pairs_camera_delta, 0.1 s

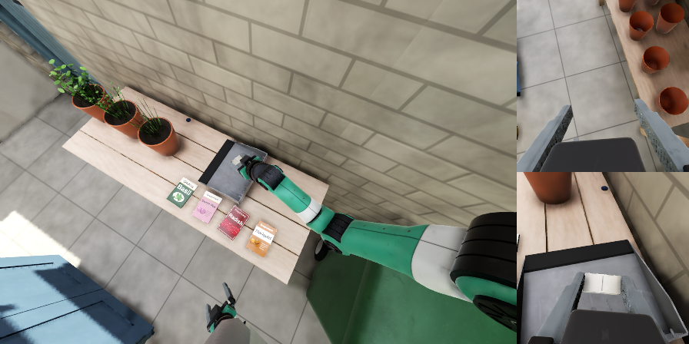R -85 -46 738, -50 -26 83, 73 -64 24, 47. L -156 470 696, -37 3 93, 64 -72 28, 80. Base. Camera 1592, 0 -36 -93

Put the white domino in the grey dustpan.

R: position x=+3 y=-2 z=+4 rotation rx=+0.0 ry=+1.1 rz=+2.8 grip=-9 | L: position x=+0 y=+0 z=+0 | base forward=+0 left=+0 turn_left=+0.0
